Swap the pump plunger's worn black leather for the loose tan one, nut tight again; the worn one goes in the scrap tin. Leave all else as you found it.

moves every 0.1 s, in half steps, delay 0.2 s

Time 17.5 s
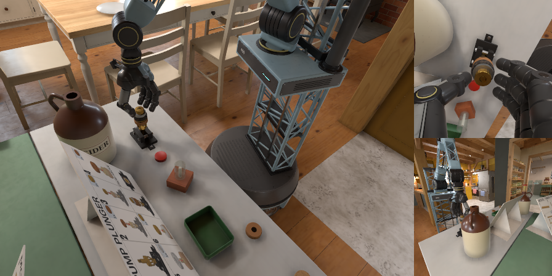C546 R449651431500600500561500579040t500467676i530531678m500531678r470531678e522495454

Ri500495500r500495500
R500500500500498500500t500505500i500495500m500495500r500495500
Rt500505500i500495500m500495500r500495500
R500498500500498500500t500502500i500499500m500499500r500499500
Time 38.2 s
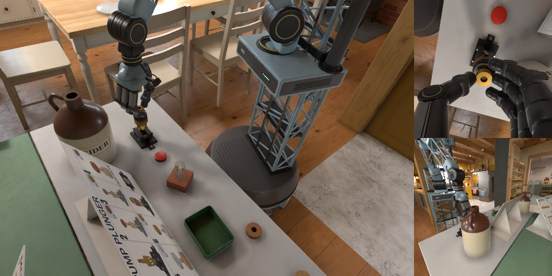C546 R449650431500600500470500405026t500476676i530517677m500526679r470517677e501498493

R500500500500402500500m500490497e472522546
R500500500500402500500t500507498
R500500500500402498500
R500500498500402500500
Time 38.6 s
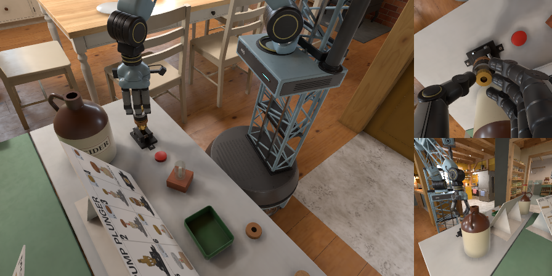C546 R449649431500600500533500406026t500476676i530518677m500525679r470518677e496502503

R500500498500402500500
R502500500500404500500
R502500500500406500500e471534542
R502500500500406500500
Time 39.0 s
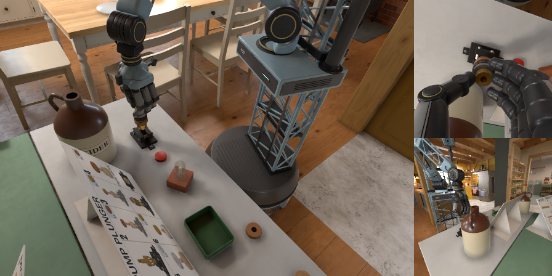C546 R449649431500600500587500451026t500476676i530518677m500525679r470518677e490507511

R502500500500406500500
R502500500500406500500
R502500500500406500500e474540535
R502500500502408500500
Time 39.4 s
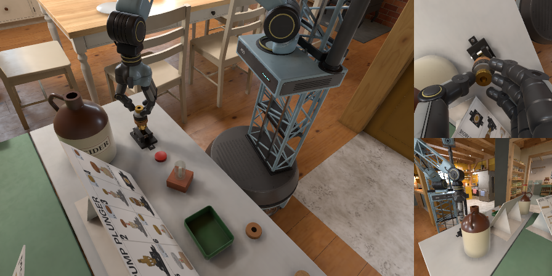C546 R449649431500600500596500527026t500475676i530518677m500525679r470518677e484515520

R502500500502412500500
R502500500500440500500
hold
R502500500500496500500
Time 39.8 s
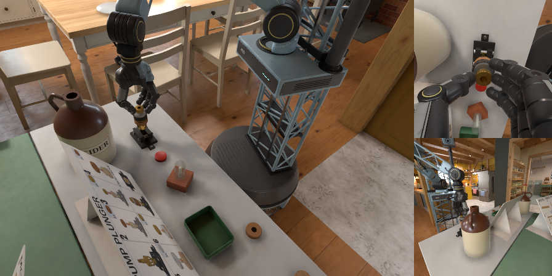C546 R449649431500600500569500572026t500475676i530518677m500525679r470518677e480522525

hold
Rt500506498m500492498
Rt500503499m500497499
R500500500500502500500t500499500m500501500
R500500502500504500500i500501500r500501500
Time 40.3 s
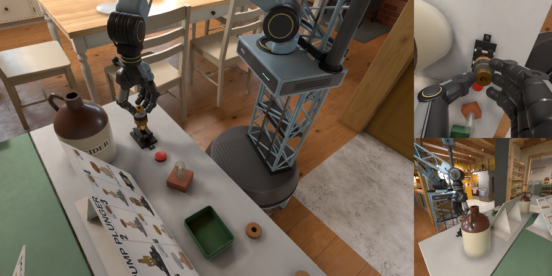C546 R449649431500600500569500572027t500475676i530518677m500525679r470518677e480522525

R500500502500508500500t500499500i500502500r500502500e499504502
R500500500500534500500t500499500m500501500
R500500500500568500500t500498500i500503500m500502500r500503500
R500498500500588500500t500494500i500507501m500505500r500507501
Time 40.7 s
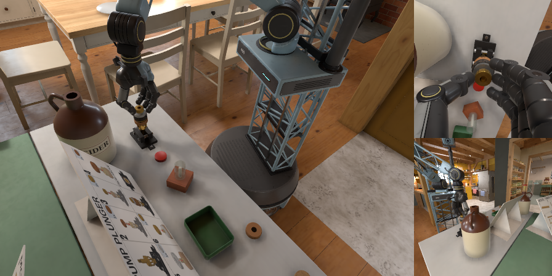C546 R449649431500600500581500558031t500473676i530520677m500527679r470519677e480521525

R500498500500592500500t500493500i500509501m500505500r500509501
R500498502500594500500t500496499i500508501m500503499r500508501e523466468
R500498500500594500500m500500499
R500500502500594500500
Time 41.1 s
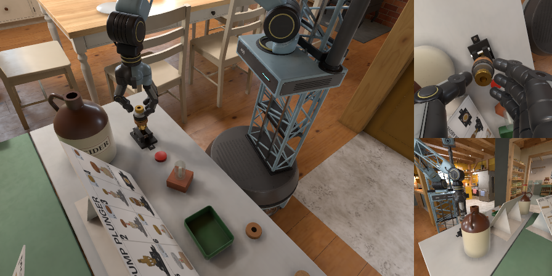C546 R449649431500600500600500502041t500467676i530528678m500531679r470527678e485513518

R500498500500594500500r500502500
R500498500500596500500i500501500
R500498502500598502500e528472462
R500500502500598500500
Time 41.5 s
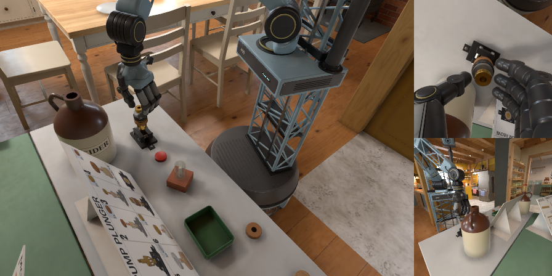C546 R449649431500600500571500429040t500467675i530530678m500531678r470530678e491506509

R500498500500598500500
R500498500500598500500
R502498500500598500500
R500500502500598500500
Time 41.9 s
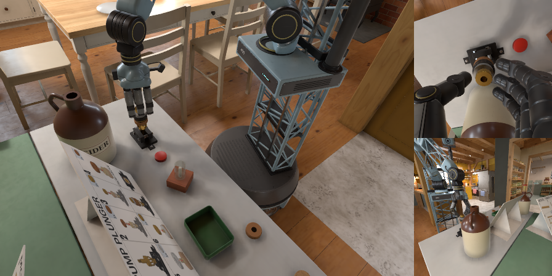C546 R449649431500600500505500400040t500467675i530530678m500531678r470531678e497501500

R500500502500598500500
R500498500500600500500
R500498500500602500500e523486461
R500500500500602500500
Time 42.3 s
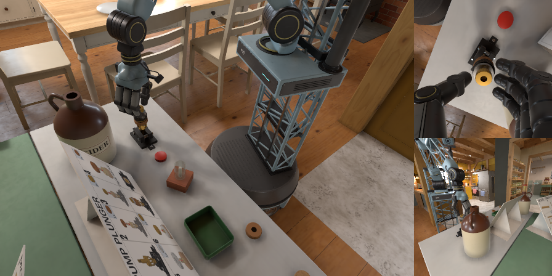C546 R449649431500600500436500423040t500467675i530530678m500531678r470531678e503497491

R500500500500602500500
R502500500500602500500
R502498500502602500500
R500498500502602500500e522492462
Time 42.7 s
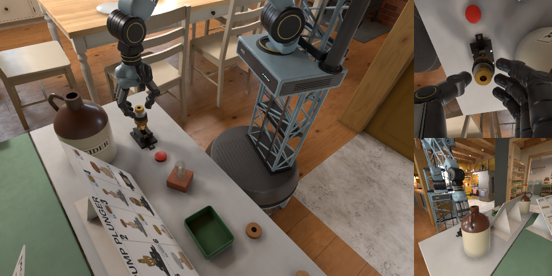C546 R449649431500600499401500489040t500467675i530530678m500531678r470531678e508494483

R500500500500602502500
R500500500500602502500
R500500500500602500500
R500500498500602500500
